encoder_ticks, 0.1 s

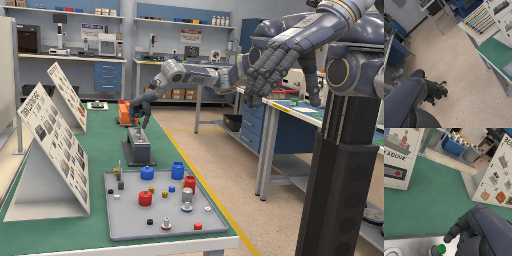R joints 79 66 -89 106 35 -79 62, 476 -390 975, 0 1 -100, 82 -57 0, 11, tips 15 29 125, 15 65 126, 6 44 70, -10 40 64, -21 39 58. L joints 94 89 -45 112 94 -97 18, 361 380 1226, 0 0 -100, -100 0 0, 96, tips 15 12 123, 21 -106 124, 4 -106 125, -13 -107 122, -28 -104 102. Torso joints 641. Base. Camera 664 867 1314, -29 -92 -26, -96 28 8
2948,2795,1033,3255,2442,1153,2750,11,15,29,125,15,65,126,6,44,70,-10,40,64,-21,39,58,3116,3058,1533,3321,3120,947,2254,96,15,12,123,21,-106,124,4,-106,125,-13,-107,122,-28,-104,102,641,0,0,2048

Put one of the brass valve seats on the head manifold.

2937,2820,1049,3279,2479,1144,2732,14,15,26,125,15,67,126,6,44,72,-10,40,65,-21,39,59,3116,3057,1531,3322,3119,947,2254,96,15,12,123,21,-106,124,4,-106,125,-13,-107,122,-28,-104,102,642,0,0,2048
